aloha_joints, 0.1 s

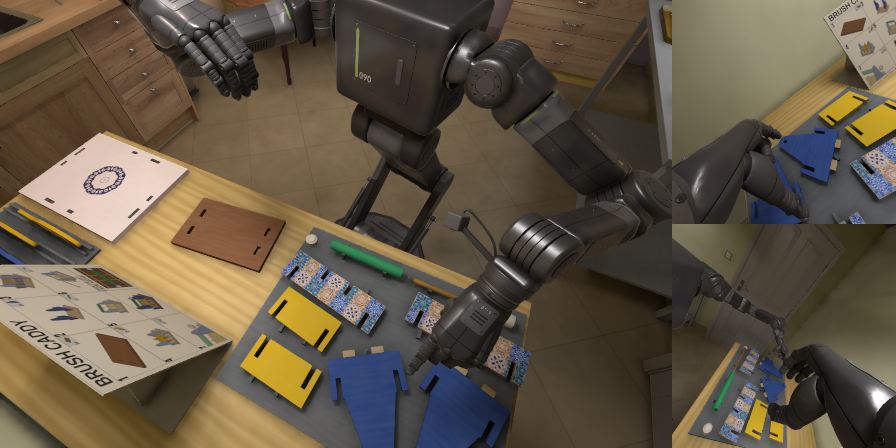R joints 83 25 -36 89 114 -91 -25, 404 -38 445, -8 34 -94, -12 93 34, 46, tips 15 17 124, 21 77 125, 4 78 126, -12 78 122, -28 80 109. L joints 3 69 8 117 63 -67 30, 437 398 185, 11 -15 -98, -99 -6 -10, 72, tips 15 12 123, 15 -106 124, 6 -43 75, -10 -40 66, -21 -39 59. Torso joints 346. Base. Camera 637 382 720, -42 -39 -82, -67 74 -1
[0.053, 1.200, 0.145, 2.040, 1.092, -1.164, 0.521, 0.75, 0.015, 0.012, 0.123, 0.015, -0.106, 0.124, 0.006, -0.043, 0.075, -0.010, -0.040, 0.066, -0.021, -0.039, 0.059, 1.451, 0.439, -0.636, 1.551, 1.988, -1.593, -0.429, 0.48, 0.015, 0.017, 0.124, 0.021, 0.077, 0.125, 0.004, 0.078, 0.126, -0.012, 0.078, 0.122, -0.028, 0.080, 0.109, 0.346, 0.000, 0.000, 0.000]

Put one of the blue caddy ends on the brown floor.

[0.014, 1.206, 0.091, 1.966, 1.052, -1.133, 0.419, 0.74, 0.015, 0.012, 0.123, 0.015, -0.106, 0.124, 0.006, -0.043, 0.075, -0.010, -0.040, 0.066, -0.021, -0.039, 0.059, 1.504, 0.367, -0.691, 1.459, 2.008, -1.670, -0.553, 0.48, 0.015, 0.017, 0.125, 0.021, 0.077, 0.126, 0.004, 0.078, 0.126, -0.012, 0.078, 0.122, -0.028, 0.080, 0.109, 0.346, 0.000, 0.000, 0.000]
